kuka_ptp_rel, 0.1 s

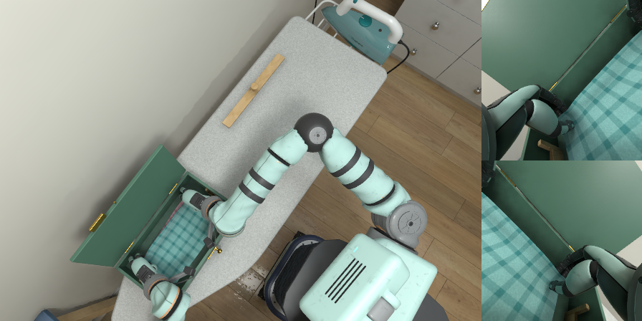R joints 125 38 -97 103 -152 88 -102, 600 20 911, 26 0 -97, 97 -1 26, 14, tips 13 26 105, 18 53 105, 3 53 105. L joints 71 73 -42 121 71 -89 90, 601 228 910, 26 0 -97, -97 1 -26, 14, tips 13 -26 104, 18 -53 106, 4 -53 105. Torso joints 125. Base. Camera 391 49 1921, 15 -20 -97, -83 -56 -1

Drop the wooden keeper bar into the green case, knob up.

R: PTP_REL {A1 0.00, A2 0.10, A3 0.00, A4 0.08, A5 0.00, A6 -0.02, A7 -0.01}
L: PTP_REL {A1 0.20, A2 -0.17, A3 -0.06, A4 -0.07, A5 0.08, A6 -0.22, A7 0.09}
L: GRIP(14.0)
